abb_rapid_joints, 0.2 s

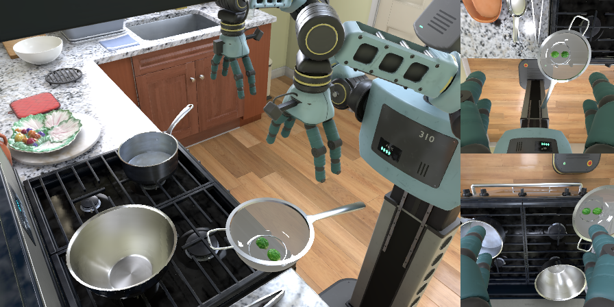R joints 6 134 12 96 -44 100 103, 371 -387 415, 0 0 -100, 0 100 0, 112, tips 19 -66 131, 19 66 131, -19 66 131, -19 -66 131. L joints 142 -13 -133 34 -21 109 -51, 475 -15 460, 0 0 -100, 0 -100 0, 112, tips 19 66 131, 19 -66 131, -19 -66 131, -19 66 131. Torso joints 792. Camera 892 365 874, -45 -66 -61, -83 56 0
T_ROB_R: MoveAbsJ [6.4,133.7,11.7,95.9,-43.9,100.4,102.6], vmax, fine, tool0;
T_ROB_R: g_MoveTo 111.7;
T_ROB_R: Set_thumb [18.6,-65.8,131.2];
T_ROB_R: Set_index [18.6,65.7,131.2];
T_ROB_R: Set_middle [-18.6,65.7,131.2];
T_ROB_R: Set_ring [-18.6,-65.7,131.2];
T_ROB_L: MoveAbsJ [141.7,-13.2,-132.8,34.3,-20.6,108.5,-51.4], vmax, fine, tool0;
T_ROB_L: g_MoveTo 111.7;
T_ROB_L: Set_thumb [18.5,66.1,131.0];
T_ROB_L: Set_index [18.6,-66.0,131.1];
T_ROB_L: Set_middle [-18.6,-66.0,131.1];
T_ROB_L: Set_ring [-18.6,66.1,131.0];
Set_torso [791.7];

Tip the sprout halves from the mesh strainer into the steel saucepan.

T_ROB_R: MoveAbsJ [6.4,133.7,11.8,95.7,-43.8,100.7,102.5], vmax, fine, tool0;
T_ROB_L: MoveAbsJ [141.5,-13.4,-132.9,33.7,-20.6,108.9,-51.5], vmax, fine, tool0;
